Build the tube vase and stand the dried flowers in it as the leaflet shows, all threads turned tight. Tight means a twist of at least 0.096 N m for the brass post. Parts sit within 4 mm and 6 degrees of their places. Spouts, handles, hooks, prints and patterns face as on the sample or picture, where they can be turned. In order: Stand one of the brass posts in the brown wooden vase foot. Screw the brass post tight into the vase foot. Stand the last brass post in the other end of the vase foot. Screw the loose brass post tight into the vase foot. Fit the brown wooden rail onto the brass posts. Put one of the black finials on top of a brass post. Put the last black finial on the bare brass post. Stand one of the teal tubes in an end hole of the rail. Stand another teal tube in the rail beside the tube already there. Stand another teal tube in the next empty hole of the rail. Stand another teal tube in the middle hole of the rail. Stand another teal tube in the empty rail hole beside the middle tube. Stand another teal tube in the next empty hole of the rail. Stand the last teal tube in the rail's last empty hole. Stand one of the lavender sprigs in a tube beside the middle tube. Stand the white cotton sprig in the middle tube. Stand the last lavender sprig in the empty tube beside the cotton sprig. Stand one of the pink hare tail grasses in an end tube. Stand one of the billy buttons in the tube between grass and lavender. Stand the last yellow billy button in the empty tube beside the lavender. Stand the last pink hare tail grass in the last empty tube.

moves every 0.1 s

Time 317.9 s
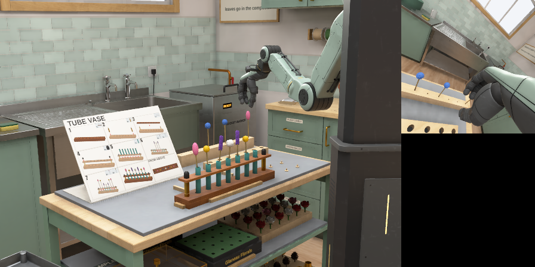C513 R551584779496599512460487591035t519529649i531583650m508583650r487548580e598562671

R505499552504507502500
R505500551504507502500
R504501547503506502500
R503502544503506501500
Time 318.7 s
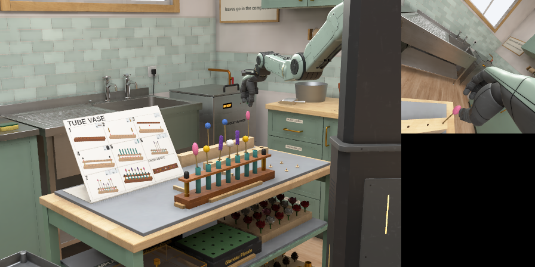C513 R555589814495598519476481595035t519529649i531583650m508583650r487548580e595538694

R499520502
R499510500
R499503499
hold
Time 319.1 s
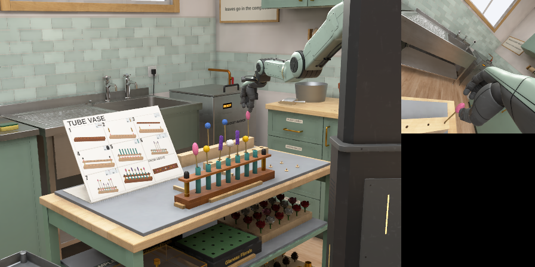C513 R555596816495598520476479595035t519529649i531583650m508583650r487548580e595537695

hold
R500507501t500504500i500498500m501497500
R500513502t500506500i500496500m501495500
R500516502500500499500i500496500m500495500
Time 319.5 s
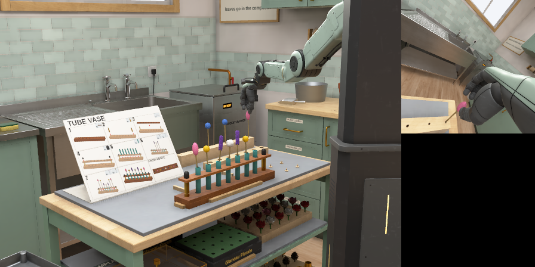C513 R555599816495598520476479595029t519532649i531581650m508581650r487548580e594536695

R500516501t500505500i500496500m500495500
R500513500t500504500i500496500m500495500
R500511499t500504500i500496500m500495500
R500507500t500504500i500496500m500495500
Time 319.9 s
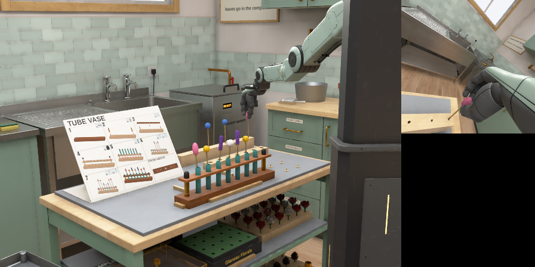C513 R555604816495598520476479595019t520537649i531577650m508575650r487548580e594532698

R500505500t500505500i500496500m500495500
Rt500505500i500496500m500495500
Rt500499500i500496500m500500499
Ri500495500m500501499
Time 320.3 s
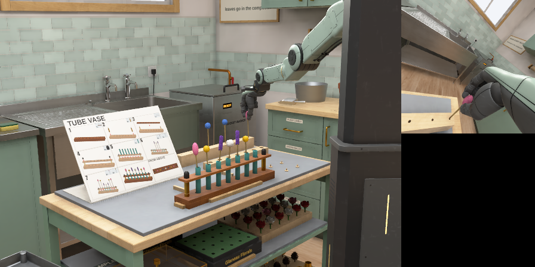C513 R555606816495598520476479595012t520540649i531572650m508571651r487548580e593531698

Rt500505499i500499500m500497499
Rt500510498i500500499m500495499r500500497
Rt500509498r500500496
R500494500t500506498i499499499
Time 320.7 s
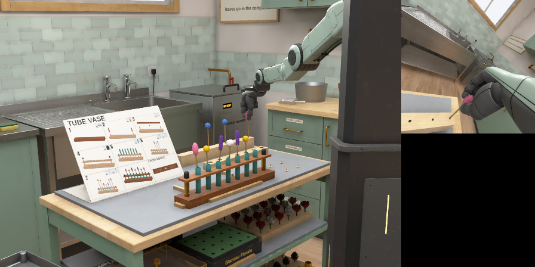C513 R555606816495598520476479595011t520541649i531572650m509571650r487548578e593531698

R500481500r500500497
R500468500i499498500r500501497
R500458500t500506499r500501497
R500454497t500508498i500497499m499495498r500501497
